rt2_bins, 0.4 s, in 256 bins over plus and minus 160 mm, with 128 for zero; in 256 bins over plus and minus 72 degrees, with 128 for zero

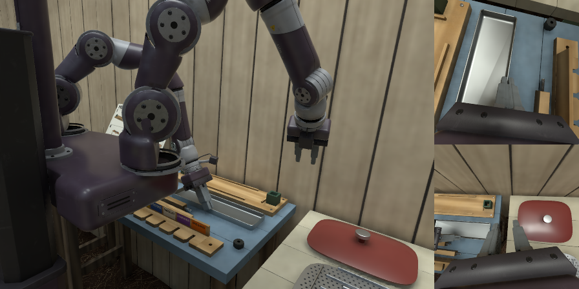R 411 -395 1067, 53 12 -84, 23 -97 0, 28. L 353 -117 846, -1 -53 -85, -100 0 1, 2. Base. Camera -296 -601 1277, 79 56 -26, 59 -81 5

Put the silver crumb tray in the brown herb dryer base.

0 128 128 128 128 128 128 179 130 130 154 128 128 128 255 128 128 128
